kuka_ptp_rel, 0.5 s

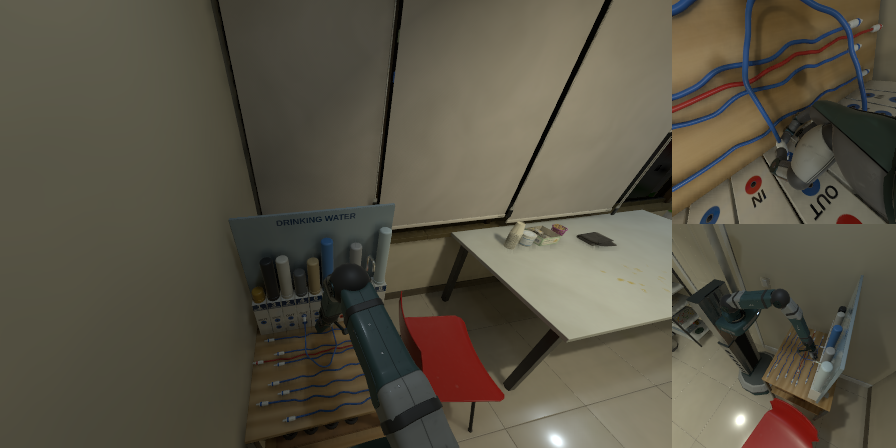R joints -9 69 89 -4 -101, 644 60 836, 53 -51 -67, 0 80 -61, 2, tips 18 34 106, 20 57 108, 7 45 63. Torso joints 802. Camera 28 156 1775, 83 -16 -54, -19 -98 0

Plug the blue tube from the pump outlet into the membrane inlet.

PTP_REL {A1 -0.07, A2 0.06, A3 1.32, A4 -3.88, A5 1.85}
GRIP(0.0)
SET_thumb({thumb_x 2.6, thumb_y 10.9, thumb_z -9.4})
SET_index({index_x 2.5, index_y -8.6, index_z -9.5})
SET_middle({middle_x 0.0, middle_y 0.1, middle_z -0.3})
